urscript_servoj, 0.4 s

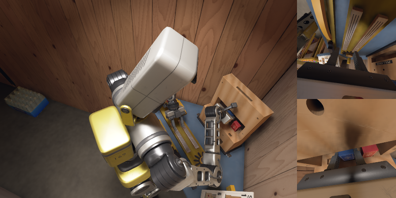R joints 40 13 -51 95 -3 -79 -126, 582 -66 183, 79 -4 -62, -5 -100 1, 40. L joints 6 24 -28 116 58 -83 -53, 318 41 84, -3 -64 -77, 100 -5 0, 44. Torso joints 474. Base. Camera -68 -329 1018, 27 55 -79, 89 -45 -1
servoj([0.6981, 0.2336, -0.8917, 1.6517, -0.0464, -1.3737, -2.1927]) # right
rq_move(163) # right
servoj([0.0978, 0.4206, -0.4961, 2.0164, 1.0057, -1.4559, -0.9325]) # left
rq_move(154) # left
set_torso([0.474])
set_base([0.000, 0.000, 0.0000])

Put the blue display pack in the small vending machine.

servoj([0.6836, 0.2360, -0.9003, 1.6350, -0.0598, -1.3471, -2.1795]) # right
rq_move(168) # right
set_base([0.000, 0.000, -0.0004])
